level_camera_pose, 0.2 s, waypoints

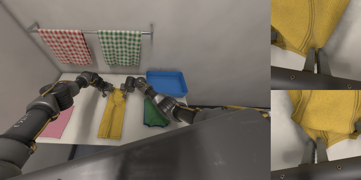R -90 741 486, -26 93 27, -96 -28 4, 7. L -212 742 491, 29 93 25, -96 29 3, 7. Base. Head -15 56. Camera 759, 0 83 56, 100 0 0
R478685371474593527404472504007 L447685373529593525404529503007 B500500500 E500500

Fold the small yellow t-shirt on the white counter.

R477686372471592527405469504005 L448686373531592525405532503006
